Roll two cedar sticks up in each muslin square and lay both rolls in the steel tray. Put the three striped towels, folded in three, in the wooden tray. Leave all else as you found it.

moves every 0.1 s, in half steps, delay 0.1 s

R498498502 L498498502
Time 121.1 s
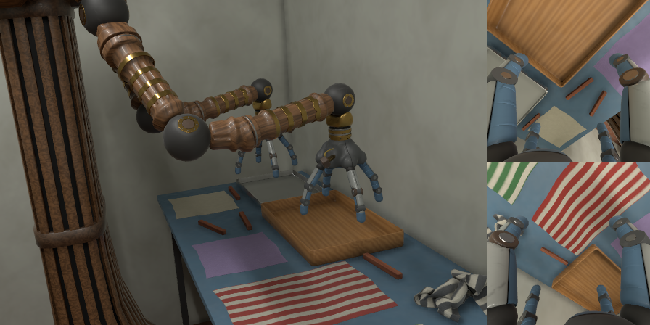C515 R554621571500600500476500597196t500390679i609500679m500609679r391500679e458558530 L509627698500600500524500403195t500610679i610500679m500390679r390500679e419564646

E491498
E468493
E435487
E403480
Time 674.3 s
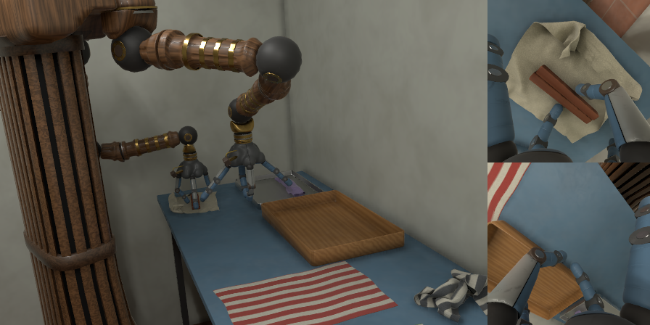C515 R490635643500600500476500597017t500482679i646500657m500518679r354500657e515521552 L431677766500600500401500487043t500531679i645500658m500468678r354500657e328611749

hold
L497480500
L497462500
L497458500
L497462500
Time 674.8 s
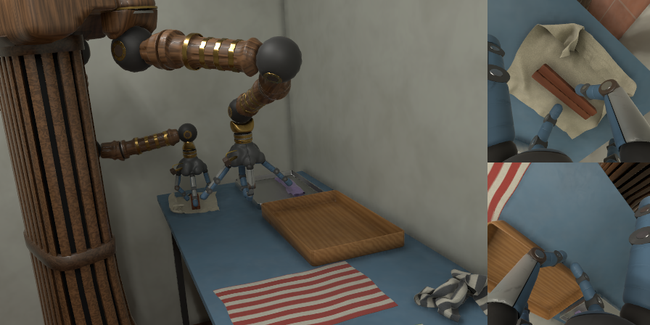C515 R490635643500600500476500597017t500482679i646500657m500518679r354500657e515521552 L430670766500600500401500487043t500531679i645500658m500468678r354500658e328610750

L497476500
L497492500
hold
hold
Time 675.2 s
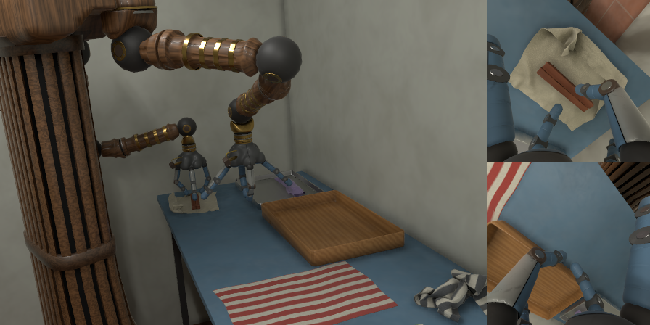C515 R490635643500600500476500597017t500482679i646500657m500518679r354500657e515521552 L430667766500600500401500487043t500531679i645500658m500468678r354500658e328610750

R491502518t500495500m500505500 L499498504500506500500m500501500
R484506539500502500500t500490500m500510500 L504496508500514500500t500495498i499500500m500507497r501500501
R480510561 L507496513501522498500t500498500i501500499m500501500r500501500
R474514574500502500500m500506500 L508496519501526498500t500498499i501500499m500503499
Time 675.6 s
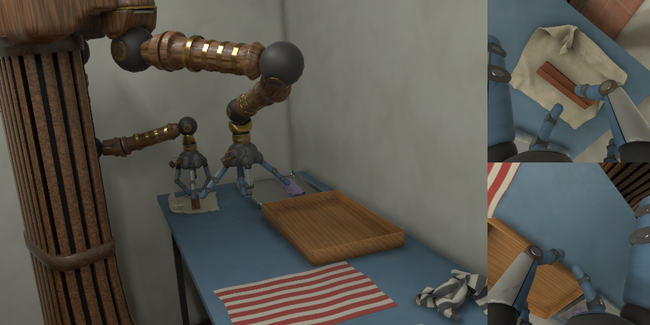C515 R488636651500600500477500597033t500473679i646500657m500526679r354500657e519527560 L432667767500600501400500497037t500528678i642500661m500472677r354500658e329608754

R469516580500504500500 L508496519500528497500t500492496i500500499m500512495r503500503
R471514581500504497500 L508494519500530497500t500501501i503500497m500498501r500500499
R469514580e520544596 L509492518501530498500t500497499i502500498m500505498r501500501
R469514580501502498500e515540594 L509492518501530498500t500504503i506500495m500494504r498500498
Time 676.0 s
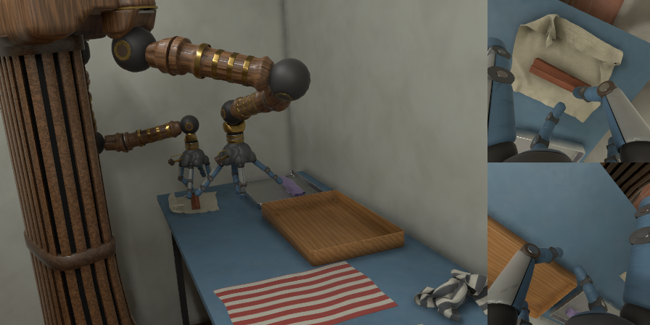C515 R482640669501600499479501598037t500472679i646500657m500528679r354500657e524538580 L434666772501600501402501520031t500526677i641500662m500475676r356500659e330604762

R470514579e507540590 L509494518501530498500t500499500i504500496m500502500r501500500
R470516579501502498500e503538589 L511494519501530498500t500503502i505500495m500496503r500500499
R470516579 L509496518500528497500i504500496
R472514580501502498500 L509498518500528497500i505500496m500497501r497500497
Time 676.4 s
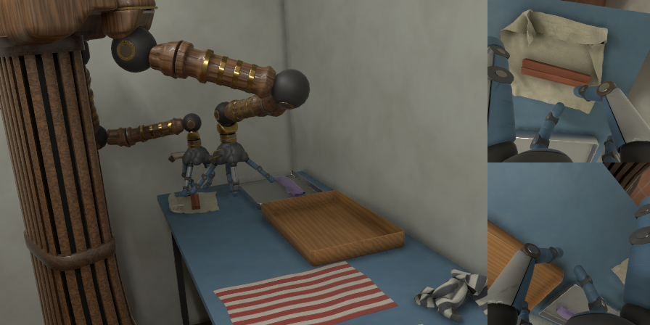C515 R475644688501600499480501598037t500472679i646500657m500528679r354500657e525547601 L437665776502600501410501543035t500528679i641500662m500473679r359500662e331599769

R471516577501504498500 L509498518501530498500
R471520577 L510498516501530498500r494500495
R472524573503502500500 L510500513501530498500
R475524567503502500500e482524570 L510500516501530498500r495500496
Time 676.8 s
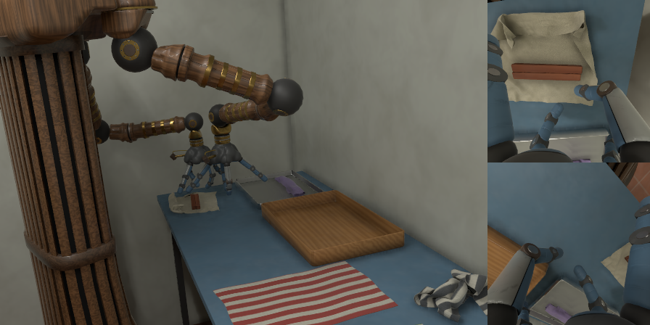C515 R469649705501600499483501599037t500472679i646500657m500528679r354500657e521555619 L440665780503600502422501563037t500528679i646500658m500472679r357500660e333594776

R476526562501502498500e481520569 L510502513501532498500r497500497
R475528560503502497500e477522564 L512504514503532497500
R477530558504502498500 L512506514503532497500
R477532558503502500500 L512504514501532498500
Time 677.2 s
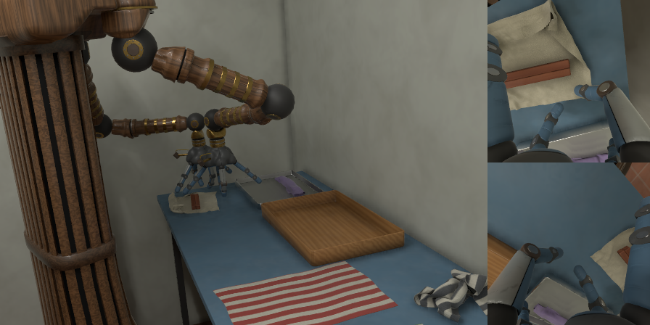C515 R463656722502600500485501599037t500472679i646500657m500528679r354500657e516559634 L443667784505600502443501582037t500528679i646500657m500472679r354500657e335589781

R477532558501502498500 L511504512501532498500
R477532558501502498500 L511508512504530498500
R477532558503504500500e468518556 L511508512504532498500
R477530558e466514555 L512508514501532498500
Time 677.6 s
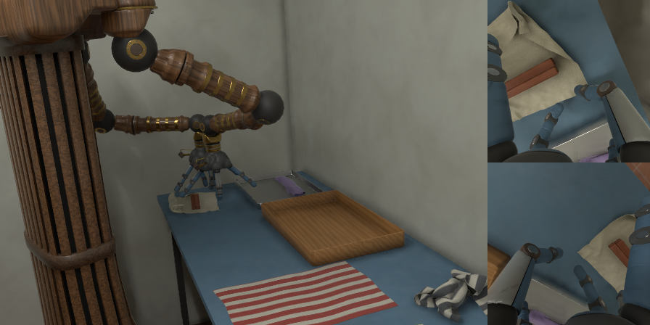C515 R459663734503600499487501599037t500472679i646500657m500528679r354500657e508565648 L445669787506600503463500593037t500528679i646500657m500472679r354500657e338585786

R478530557503502500500e462516554 L513508513501532498500
R479530555e462516551 L512506510503530497500
R481524543504502498500 L509504508503524497500
R486516530 L505502507501518498500
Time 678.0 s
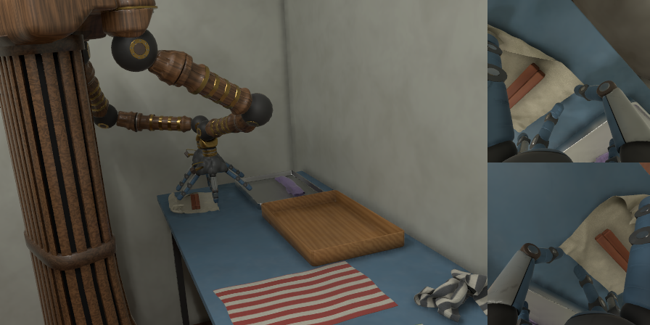C515 R454670746503600499488501599037t500472679i646500657m500528679r354500657e500568659 L448671790507600502485499599037t500528679i646500657m500472679r354500657e340581789

R494506513 L503500503
hold
R500498497
R500500497500500500500
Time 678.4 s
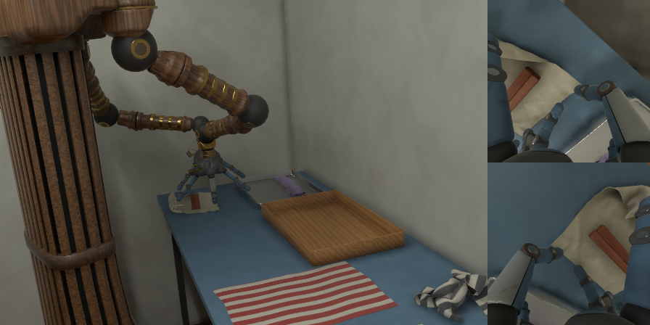C515 R453671748503600501489500599037t500472679i646500657m500528679r354500657e499568661 L448671791508600502489499599037t500528679i646500657m500472679r354500657e340580790

hold
hold
hold
hold
R501498496 L501498496
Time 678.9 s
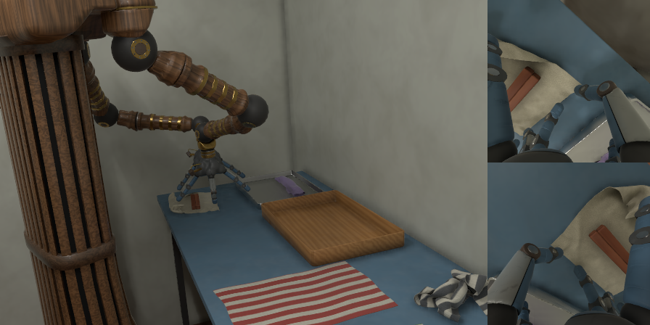C515 R453671748504600500489500599037t500472679i646500657m500528679r354500657e499568661 L448671791508600502488499599037t500528679i646500657m500472679r354500657e340580789

R502498494 L502498494
hold
hold
hold
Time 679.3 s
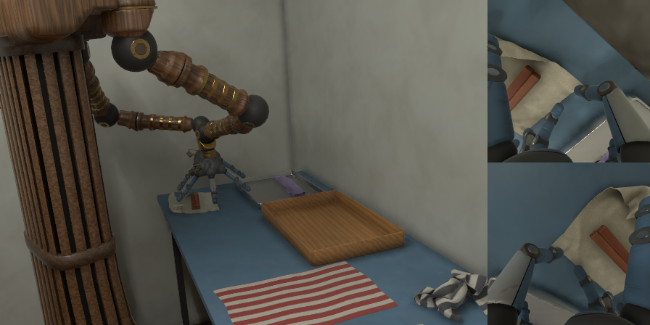C515 R454671748503600500489500599037t500472679i646500657m500528679r354500657e499568661 L449671790508600502488499599037t500528679i646500657m500472679r354500657e341580789

R501506496 L498506496
R502516491 L499516492
R502520491 L499520492
R502520491 L501518493
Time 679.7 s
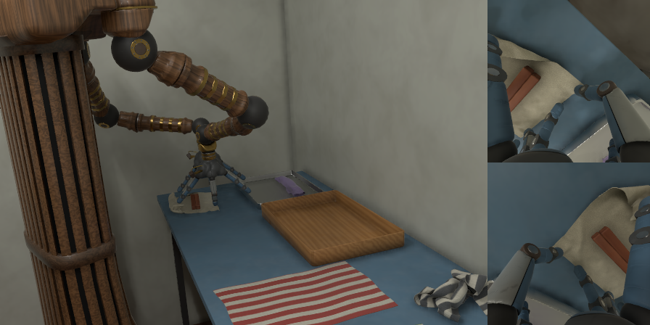C515 R454674747503600500489500599037t500472679i646500657m500528679r354500657e498570660 L449674789508600502488499599037t500528679i646500657m500472679r354500657e341582788

R501520493 L501518496
R501518496 L500518497
L498510496
hold
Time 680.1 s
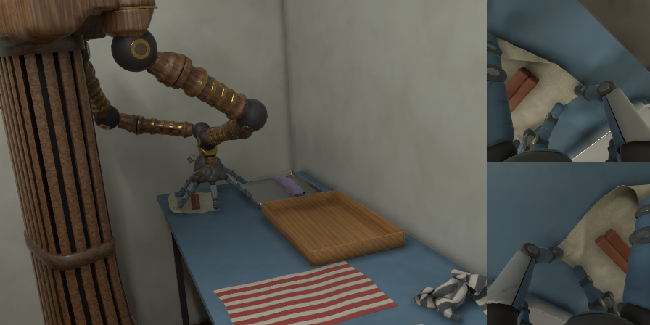C515 R454678747504600500489500599036t500472679i646500657m500528679r354500657e497572659 L449678789508600502488499599036t500528679i646500657m500472678r354500657e342583787

L500502497
R500504497
Rt500503500m500498500 Lt500498500m500501501
R498502499t500505500m500496500 Lt500495500m500504501
L500502497
Rt500505500m500496500 L500502497t500495500m500505500
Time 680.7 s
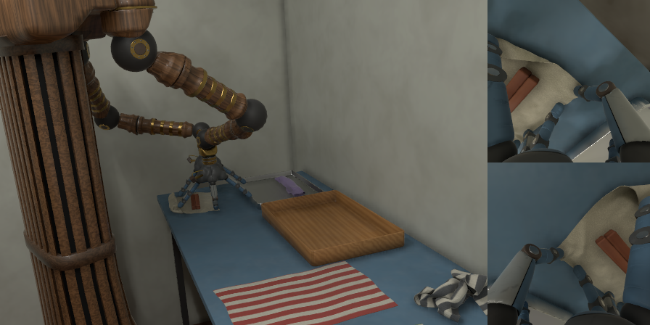C515 R454678747504600500489500599030t500475679i646500657m500525678r354500657e497572660 L449678789508600502488499599031t500525679i646500657m500474679r354500657e342583787

R498502499t500504500m500496500 L500502497t500495500m500505500
R499502502t500504500m500496500 L500502497t500495500m500505500
Rt500504500m500495500e498496509 Lt500495500m500505500
Rt500504500m500496500 L498502499t500495500m500506500
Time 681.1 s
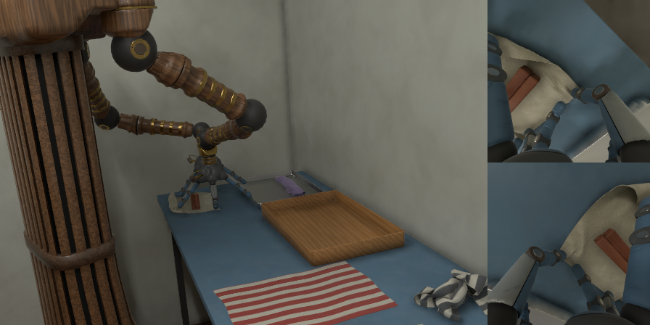C515 R454678747504600500489500599022t500481679i646500657m500522679r354500657e497571660 L449677788508600501488500599021t500518679i646500657m500478679r354500657e342583787

R498504499t500504500m500498500 L498504499t500495500m500506500
Rt500505500m500501500 L498504499t500495500m500504499
R500504497t500504500 L498504499t500495500m500500499
R500502500t500504500 Lt500495500
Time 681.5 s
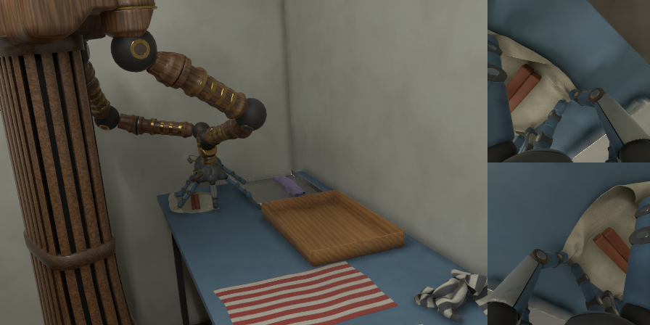C515 R454678748503600501489500599014t500487679i646500657m500520679r354500657e497571661 L449677787508600501489500599011t500512679i646500657m500482679r354500657e342583787

Rt500504500 L498502499t500495500
R500502500t500504500 L500502497t500495500
R500502500t500504501 L499502494t500495501
Rt500504501 Lt500496501m500501500
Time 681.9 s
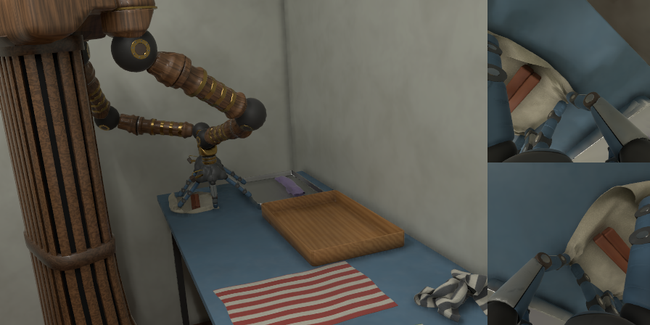C515 R454678748503600500489500599009t500492678i646500657m500520678r354500657e497571661 L449678787508600502488499599005t500505679i646500657m500481679r354500657e342584787

R498502499t500505501 Lt500493495i498500502m500513494r504500503
Rt500504501m500499500 Lt500487489i494500505m500523487r507500506
Rt500507495i498500502m500488494r504500503 Lt500483486i492500507m500528482r508500506
Rt500514489i494500505m500477487r507500506 Li492500506r508500506
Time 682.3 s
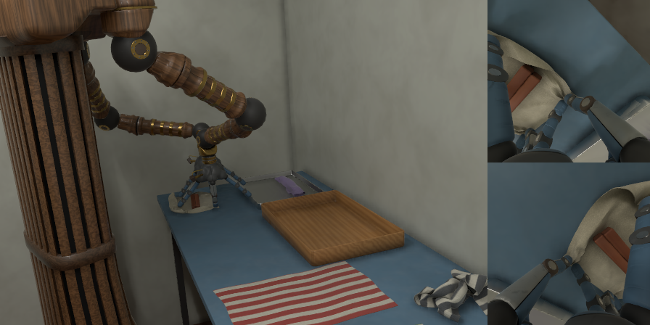C515 R454677748503600500489501599003t500498680i646500657m500520678r354500657e496571661 L449678787508600502488499599000t500501677i642500661m500485677r359500661e342584787

Rt500517486i490500508m500473483r508500506 Lt500483488i492500506r508500506
Rr508500506 Li492500506r508500506
Ri492500506 L498500499502500501500i492500505m500523485
R498496496t500514491i492500506m500477486r508500506 L498496499t500487492i492500505m500521487r508500506
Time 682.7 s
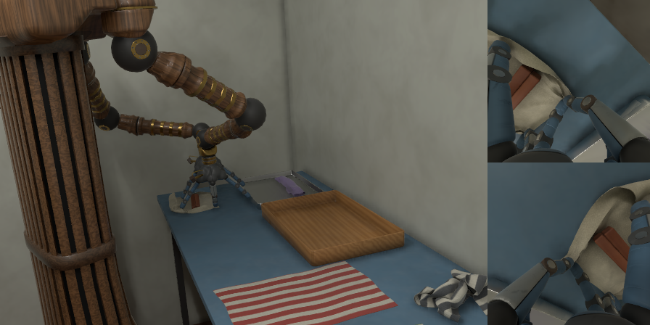C515 R454678749504600500489500599000t500503675i637500665m500514675r359500661e496571662 L449678787508600502488499599000t500499675i634500668m500487676r362500664e342584787

R498490496t500510493i492500505m500481489r508500506 L497490497t500488493m500520488
R498484499i492500505m500482489r508500505 L497488497t500489492i492500505m500519488r508500505
R498484499t500510493i492500504m500482489r508500505 L497486497t500488492i493500504m500519488r508500505
R498484496i492500504m500483489r508500505 L497484497t500489492r508500505
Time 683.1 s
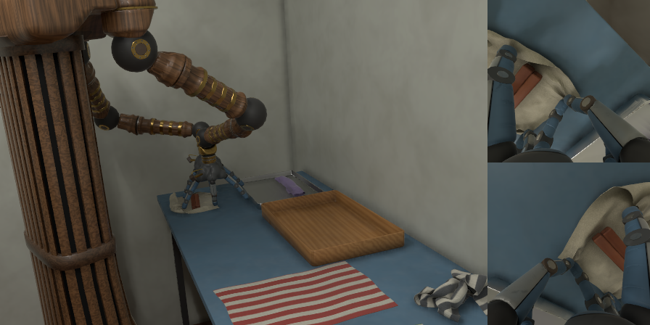C515 R454675748504600500489500599000t500501676i626500672m500515676r372500670e497570661 L449676787508600502488499599000t500500676i623500674m500486677r370500669e341583787

R498484496t500510493i493500504m500483490r508500505 L498482499t500489493m500518489r508500505
R500486497t500497504i523500484m500500502r480500486 L500486497i497500501r509500505
R500494497t500498504 Lt500503503i525500483m500499502r480500485
Rt500496502m500498501 Lt500504503m500501502
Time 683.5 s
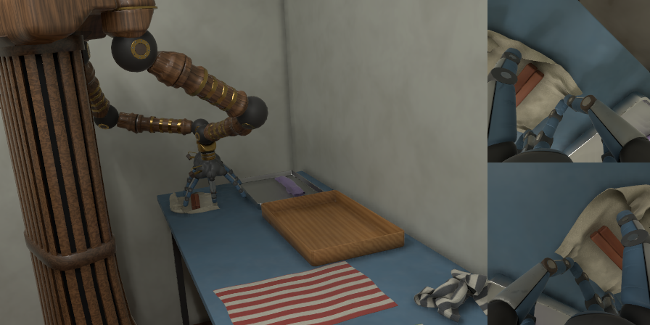C515 R453673748504600500489500599000t500499679i634500667m500516678r365500666e498570661 L448673787508600502488499599000t500500677i621500675m500486677r377500674e341582788

Rt500496499m500495500 L500498497t500505501m500503501
Rm500495500 Lt500503500m500505500
Rm500494500 Lm500506500
Rm500494500 Lm500506500
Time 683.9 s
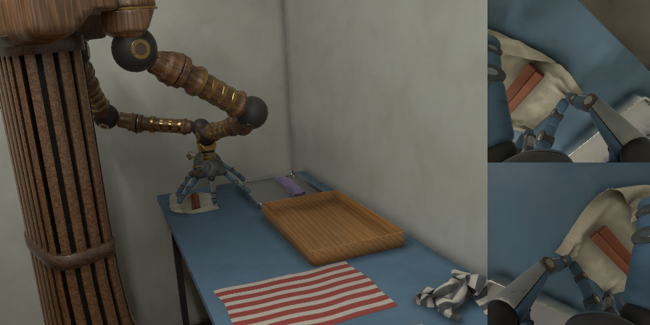C515 R453673748503600500489500599000t500494679i645500658m500512680r354500658e498570661 L449673787507600502488499599000t500506679i645500658m500488680r355500658e341582788

Rm500495499 Lt500497498m500505497
Rt500500499m500498499 L498498499t500499499m500501497
Rt500492501m500506499 L499496502t500509500m500492499
Rt500485500m500514500 L499496504t500520501m500481502
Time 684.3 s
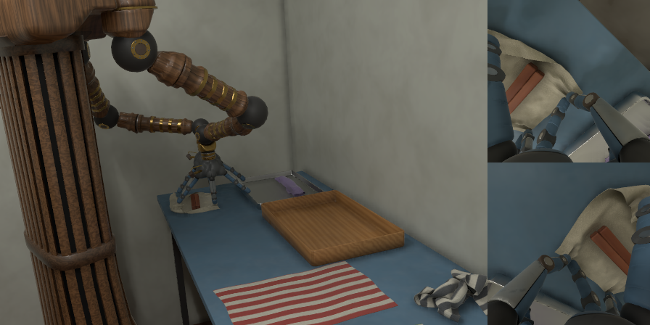C515 R453673748503600500489500599000t500492679i645500658m500510680r354500658e498570661 L448673787507600502488499599000t500507679i645500658m500489679r355500658e341582788

R500498500500500503500t500484501m500516500 L499496507t500522500m500481501r499500500
Rt500489499 L499496507t500515500
R498498499500500503500 L498494509
R498498499m500502500 L500494510t500502500
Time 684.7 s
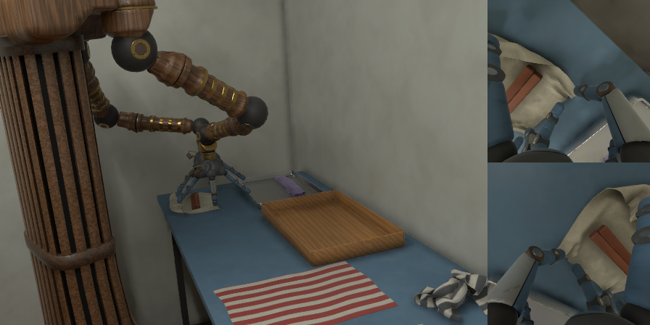C515 R453673749502600500489500599030t500475679i645500658m500525679r354500658e498570661 L448673789507600502488499599039t500530679i645500658m500471679r353500657e341581789

R501498498500500503500 L500494510
L499496507
L499496504
R498498499 L499496502
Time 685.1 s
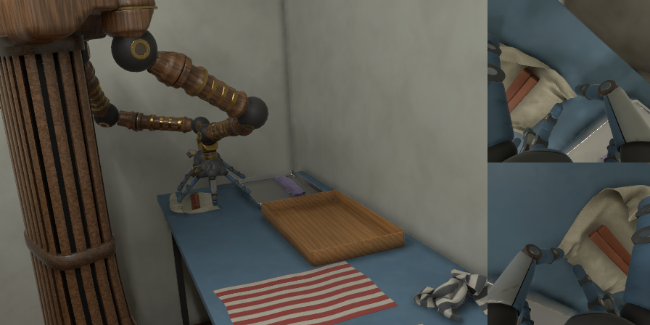C515 R453673749500600500489500599032t500474679i646500658m500526679r354500658e498570660 L448672792507600502488499599041t500531679i646500658m500470679r354500657e341581789

hold
hold
hold
R500500497t500496500m500504500
R500504500 L500498500
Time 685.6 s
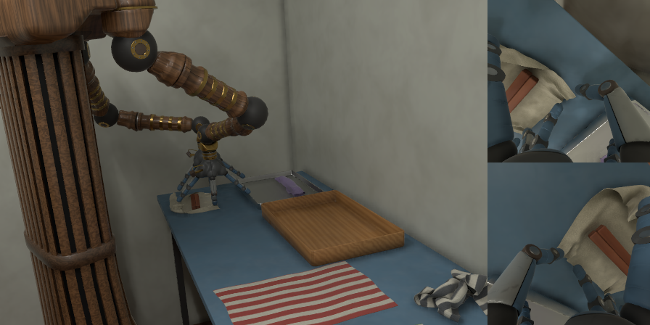C515 R453673749500600500489500599036t500472679i646500658m500527679r354500658e498570660 L448672792507600502488499599041t500531679i646500658m500470679r354500657e340581789

R497506503 L500496503
R497506503 L499496504
R497508503 L497496503
R497510500 L499496502
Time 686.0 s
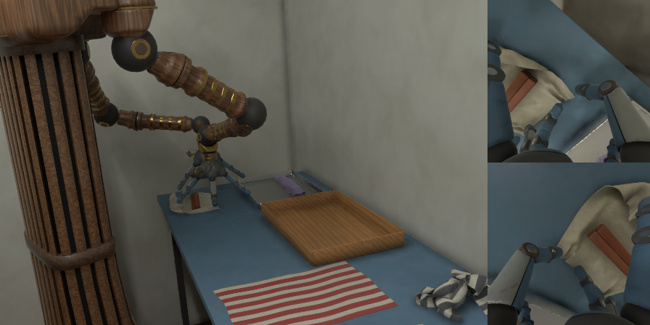C515 R453675750500600500489500599040t500470679i646500658m500529679r354500658e496571661 L448671794507600502488499599041t500531679i646500658m500470679r354500657e340580790

R498510499
R500510497
R500508497
R500504497
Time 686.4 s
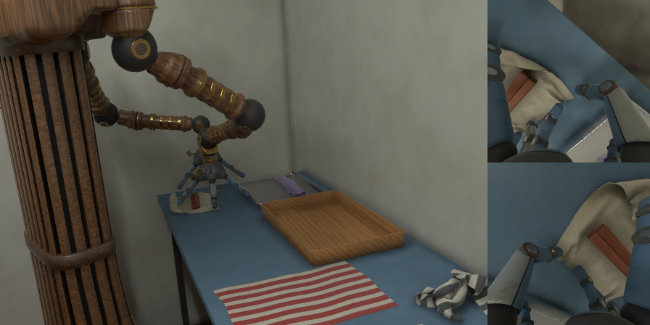C515 R453677750500600500489500599039t500470679i646500658m500529679r354500658e495572662 L448671794507600502488499599041t500531679i646500658m500470679r354500657e340580790

hold
R500502497
Rm500501500
hold
Rt500502500m500498500
Rt500504500m500496500
Rt500504500m500496500
Rt500504500m500496500
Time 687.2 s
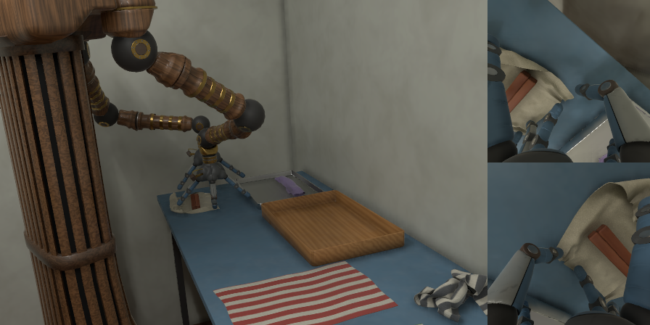C515 R453678750500600500489500599034t500474678i646500658m500527678r354500658e495572662 L448671794507600502488499599041t500531679i646500658m500470679r354500657e340580790

Rt500504500m500496500
Rt500504501m500496501
Rt500503501m500496501
Rt500504500m500495500
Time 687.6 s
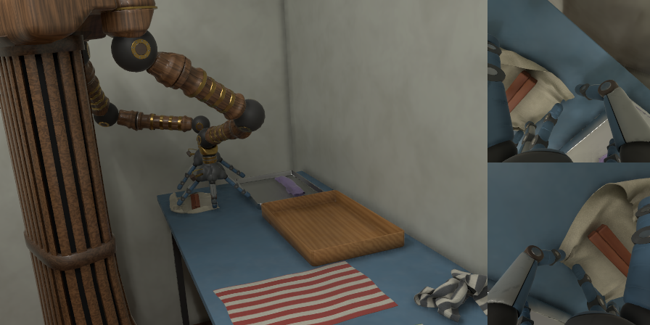C515 R453678751500600500489500599023t500479679i646500658m500522679r354500658e495572662 L448671794507600502488499599041t500531679i646500658m500470679r354500657e340580790

Rt500505500m500495500
Rt500505500m500495500
Rt500504500m500495500
Rt500504500m500495500
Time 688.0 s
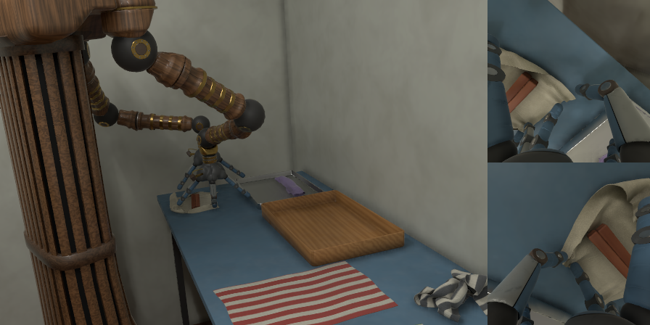C515 R453678751500600500489500599011t500485679i646500658m500516679r354500658e495572662 L448671794507600502488499599041t500531679i646500658m500470679r354500657e340580790

Rt500504500m500495500
Rt500504500m500495500
Rt500504500m500495500
Rt500504500m500495500
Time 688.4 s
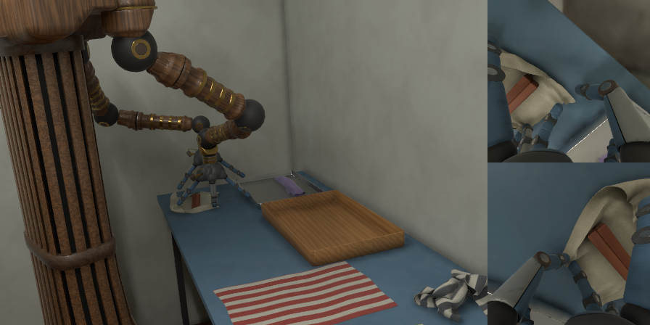C515 R453677751500600500489500599001t500490679i646500658m500510679r354500658e495572662 L448671794507600502488499599041t500531679i646500658m500470679r354500657e340580790

Rt500502499m500499499
Rt500509495i498500502m500487492r501500501
Rt500517489i493500506m500476484r505500504
Rt500522486m500468478r509500507
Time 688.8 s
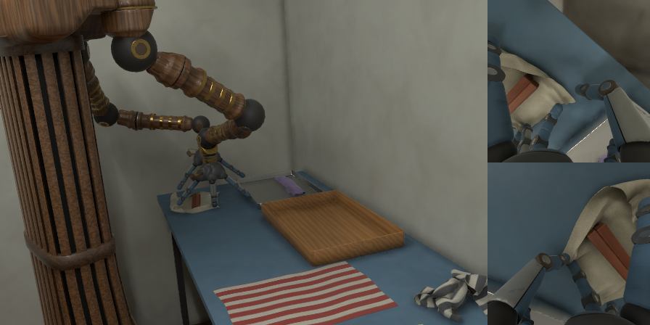C515 R453677751500600500489500599000t500490679i645500659m500510679r355500658e495572662 L448671794507600502488499599041t500531679i646500658m500470679r354500657e341580790

Ri492500506
Ri492500506
Ri492500506r508500506
Ri492500505r508500506
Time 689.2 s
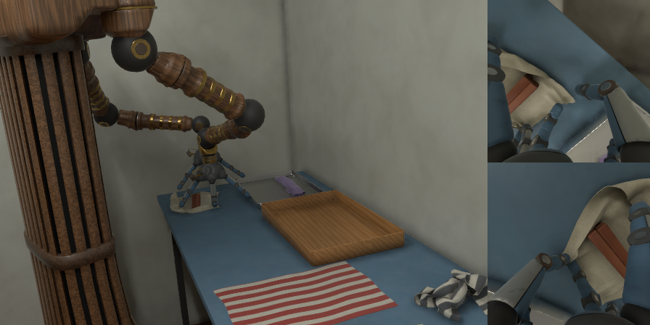C515 R453677751501600500489500599000t500490679i635500667m500509679r361500663e495572662 L448671794507600502488499599041t500531679i646500658m500470679r354500657e341580790

Ri492500505r508500505
Ri492500504r508500505
Ri492500504r508500505
Ri493500504r508500505
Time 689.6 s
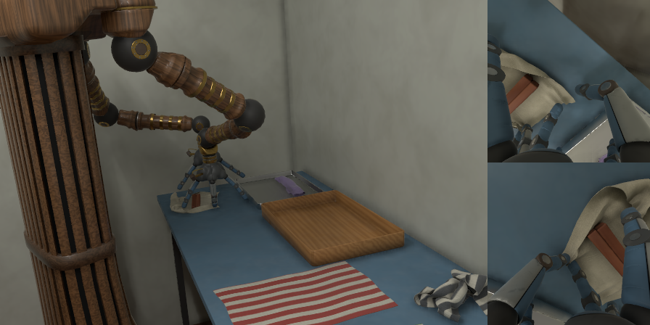C515 R453677751501600500489500599000t500490679i623500674m500509679r371500670e495572662 L448671794507600502488499599041t500531679i646500658m500470679r354500657e340580790

Ri493500503r508500505
Rr509500504
Rr508500504
hold
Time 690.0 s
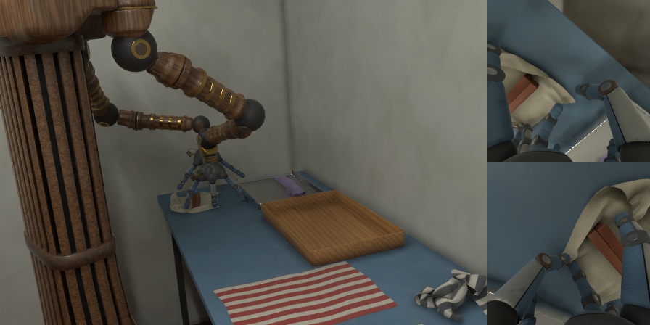C515 R453677751501600500489500599000t500490679i616500677m500509679r381500675e495572662 L448671794507600502488499599041t500531679i646500658m500470679r354500657e340580790

hold
hold
hold
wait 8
R499502494506500502500 L500498497500504500500t500499500m500501500
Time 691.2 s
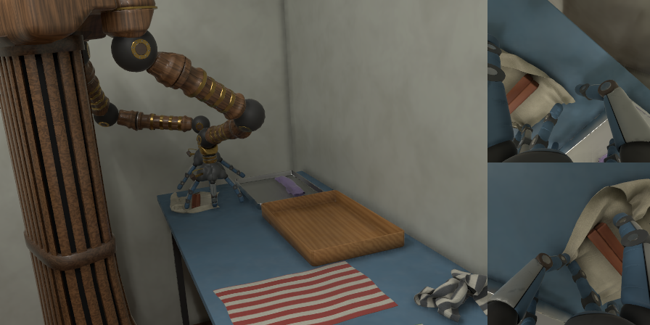C515 R453677751501600500489500599000t500490679i616500677m500509679r384500677e495572662 L448671794507600502488499599041t500531679i646500658m500470679r354500657e340580790

R499500494513502503500 L501498496499510502500
R498496493519502502500 L501498493500514503500
R501494493524502502500e522510451 L502496491500516503500
R501492493526502503500 L502496491500518503500
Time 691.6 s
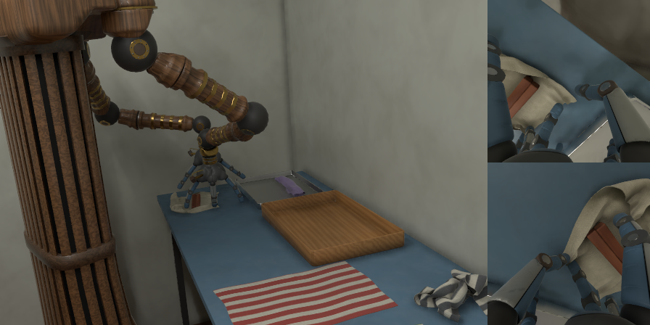C515 R453677750499599513490487599000t500490679i616500677m500509679r384500677e499574653 L448671793506600501498499600040t500530679i646500658m500470679r354500657e342578791

R499490494527502504500 L501498493500520503500
R499492494526502503500 L502498491500520503500
R499492494524502502500 L503498490500520503500
L504498483500522503500
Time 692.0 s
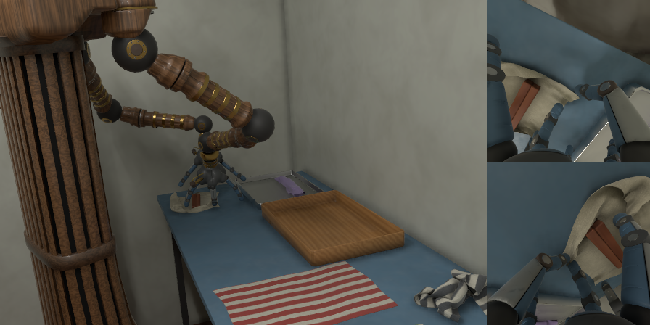C515 R453675750497595532492468594000t500490679i616500677m500510680r384500677e502578639 L449671791504600501514499599040t500530679i646500658m500470679r354500657e345576793

R500498497504500501500 L506498477499524504500
R498500499 L507500475499526504500
L506502474500524503500
L504500475500520503500
